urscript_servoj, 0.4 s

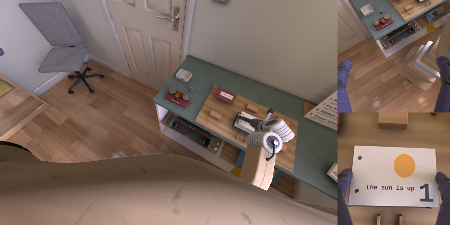R joints -2 -11 18 109 28 -66 62, 389 -401 71, 50 -22 -84, -39 -92 0, 125, tips 0 -70 147, 0 72 147. L joints 77 122 -12 140 -62 67 -164, 175 328 524, 40 -51 -76, -80 -60 -2, 126, tips 0 75 146, 0 -74 147. Torso joints 598. Base. Head 8 62. Camera 77 11 668, 46 7 -88, 15 -99 0
servoj([-0.0392, -0.1979, 0.3121, 1.8981, 0.4898, -1.1567, 1.0857]) # right
rq_move(2) # right
set_thumb([0.000, -0.070, 0.147]) # right
set_index([0.000, 0.072, 0.147]) # right
servoj([1.3442, 2.1309, -0.2064, 2.4476, -1.0803, 1.1726, -2.8643]) # left
rq_move(0) # left
set_thumb([0.000, 0.075, 0.146]) # left
set_index([0.000, -0.074, 0.147]) # left
set_torso([0.598])
set_base([0.000, 0.000, 0.0000])
set_head([0.1472, 1.0853])

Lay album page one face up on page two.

servoj([-0.0639, -0.1813, 0.2778, 1.8846, 0.4675, -1.1355, 1.1484]) # right
rq_move(32) # right
set_thumb([0.000, -0.058, 0.149]) # right
set_index([0.000, 0.055, 0.151]) # right
servoj([1.3462, 2.1300, -0.2075, 2.4500, -1.0793, 1.1717, -2.8619]) # left
set_base([0.000, 0.000, -0.0003])
